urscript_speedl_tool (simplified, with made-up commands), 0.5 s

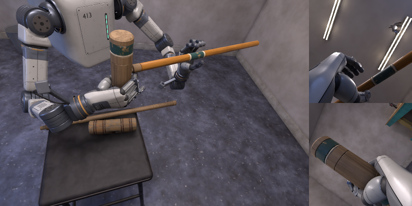R -38 281 372, 42 -23 88, 88 -14 -45, 5, tips 16 36 121, 21 63 123, 4 48 123, -13 55 121, -29 89 109. L 194 285 515, 38 -66 -65, 34 75 -56, 44, tips 15 -17 124, 21 -76 125, 4 -77 125, -12 -77 122, -28 -80 109. Camera 1245, 9 73 68, 99 -12 0

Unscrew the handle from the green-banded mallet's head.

right: speedl(in_tool([0.004, 0.001, -0.003, 0.00, 0.04, -0.02]), a=5)
right: rq_move(255)
right: set_thumb([0.000, 0.000, 0.000])
right: set_index([0.000, 0.000, 0.000])
right: set_middle([-0.003, 0.004, 0.002])
right: set_ring([0.000, -0.002, 0.000])
right: set_little([0.003, 0.000, 0.001])
left: speedl(in_tool([-0.003, 0.000, 0.002, 0.03, 0.00, 0.01]), a=5)
left: rq_move(138)
left: set_thumb([-0.002, 0.007, 0.002])
left: set_index([0.000, -0.004, 0.002])
left: set_middle([0.000, 0.000, 0.002])
left: set_ring([0.000, 0.000, 0.000])
left: set_little([0.000, 0.000, 0.000])
